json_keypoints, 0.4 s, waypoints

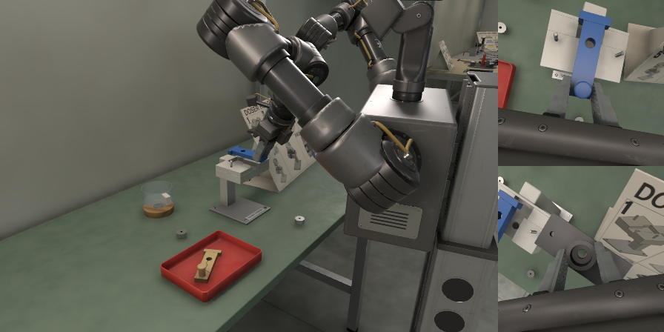R 443 -185 244, 34 20 -92, 52 -86 0, 38. L 393 -6 202, 44 -18 -88, -25 -96 8, 29. Camera 40 915 570, 36 -85 -38, -92 -39 0
{"right": {"points": [402.7, -209.1, 353.9, 428.2, -159.9, 243.6, 458.1, -209.5, 243.6]}, "left": {"points": [340.2, 16.6, 307.5, 386.6, -29.1, 203.8, 398.9, 18.0, 200.1]}}

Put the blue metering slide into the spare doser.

{"right": {"points": [403.2, -208.4, 354.1, 438.3, -175.4, 243.7, 448.9, -192.9, 243.7]}, "left": {"points": [336.2, 13.7, 292.1, 385.7, -18.7, 187.2, 390.8, 0.5, 185.5]}}
